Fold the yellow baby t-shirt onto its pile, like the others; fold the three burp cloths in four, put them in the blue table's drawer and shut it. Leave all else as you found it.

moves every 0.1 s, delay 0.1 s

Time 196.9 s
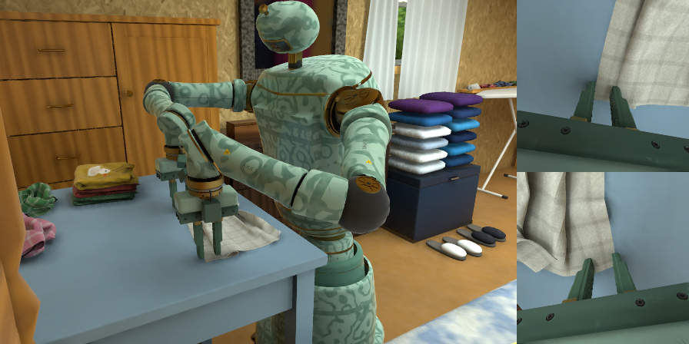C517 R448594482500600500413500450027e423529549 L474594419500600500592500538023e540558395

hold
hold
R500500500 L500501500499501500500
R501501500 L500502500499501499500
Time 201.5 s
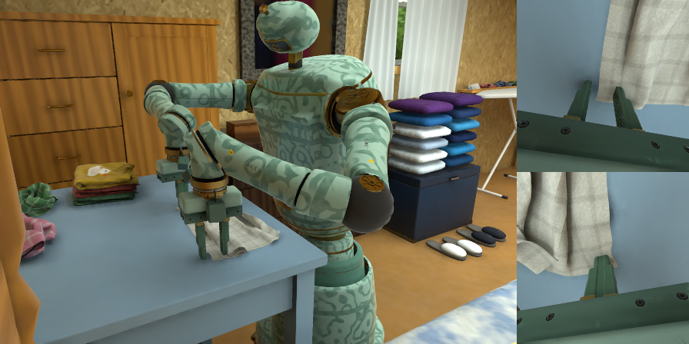C517 R449595482500600500413500450000e424530548 L477594420500600499593500537033e541558395

L506501503
L506501503500500500511
L506501503
L506501503500500500511
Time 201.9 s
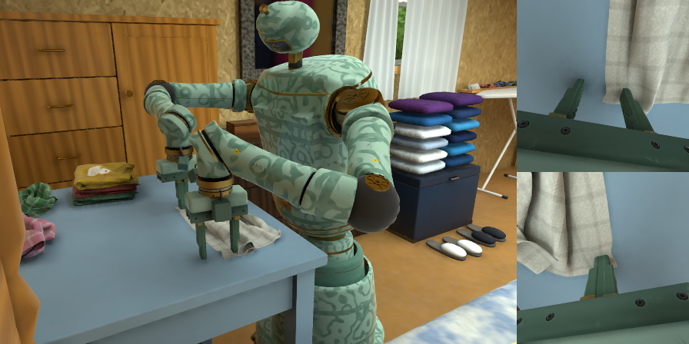C517 R449595482500600500413500450000e424530548 L479594421500600499593500537053e544557394

L507501502
L505502502
L503502501
hold
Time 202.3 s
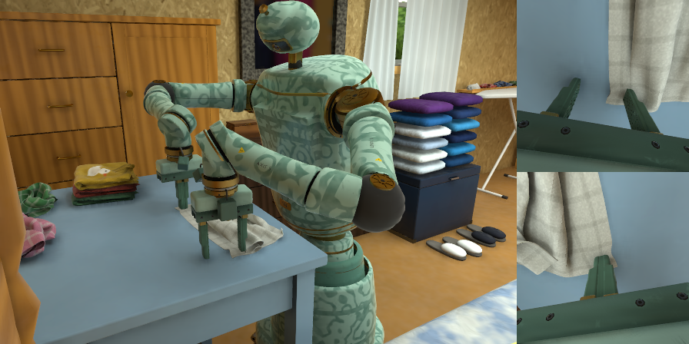C517 R449595482500600500413500450000e424530548 L482594422501600499593500537064e545557394

hold
R501498501500500500510 L500497500500500501497
R501493501500499500519 L499492500501500501488
R502492501 L497491500
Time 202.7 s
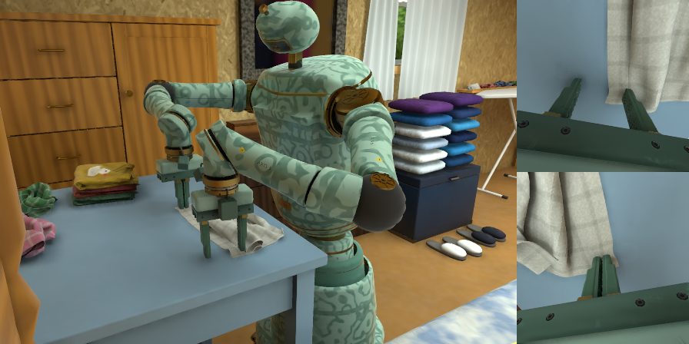C517 R449594482500600500413500450017e424529548 L482594422500600500593500537052e545557394

R504494502500500499521 L495494499500500501488
R506497504 L491497497
R507498505 L489498495
L492499497
